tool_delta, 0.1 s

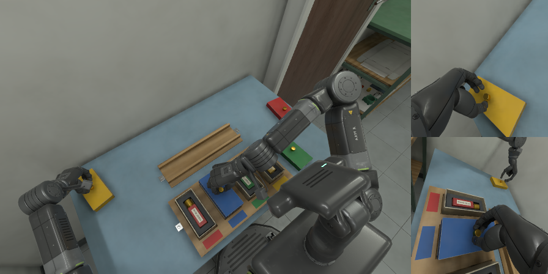R 47 696 228, -1 100 -5, -100 -1 -10, 12, tips 15 31 125, 24 58 126, 6 58 125, -10 41 60, -22 40 54. L -452 723 256, 0 100 0, 27 0 -96, 28, tips 15 -25 124, 24 -68 125, 6 -68 125, -10 -40 66, -21 -39 60. Base. Camera 1586, -1 84 54, 100 1 0

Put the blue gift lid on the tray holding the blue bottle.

R499500506503498500488t501506499i499496498m501499499r500500500l500500499 L500500500500500500501t500500500i500500500m500500500r500500501l501500500 B500500500
